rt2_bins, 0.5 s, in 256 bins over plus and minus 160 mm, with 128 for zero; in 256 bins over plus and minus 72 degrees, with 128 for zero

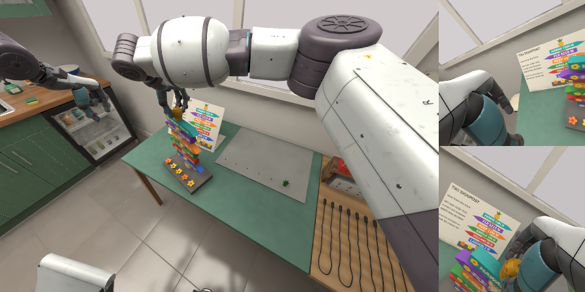R 617 313 416, 0 2 -100, 93 -36 -1, 33, tips 20 31 153, 34 82 154, 9 87 155. L 511 569 438, 0 0 -100, -98 -18 0, 26, tips 22 -26 153, 22 -90 155, 9 -55 93. Base. Head 12 46. Camera 133 19 751, 68 15 -71, 22 -98 0

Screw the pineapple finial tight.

0 128 128 128 128 128 124 216 128 127 128 128 128 128 128 128 128 128 128 128 128 128 128 200 128 128 128 128 128 128 128 128 128 128 128 128 128 128
